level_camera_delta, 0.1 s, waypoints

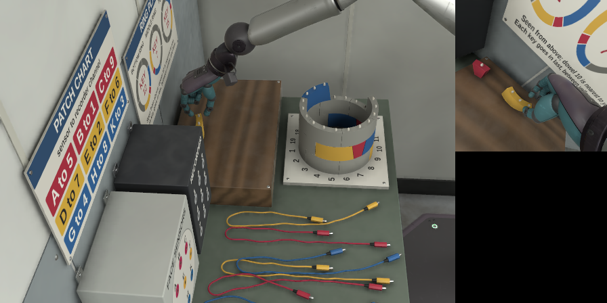R -146 986 1123, -3 100 0, -100 -3 -2, 13, tips 16 27 124, 15 67 125, 7 43 74, -10 40 66, -21 39 60. Base. Camera 1064, -5 71 70, 100 7 0

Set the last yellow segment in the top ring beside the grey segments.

R500524500500500500499t500500500i500500500m500500500r500499500l500500500 B500500500
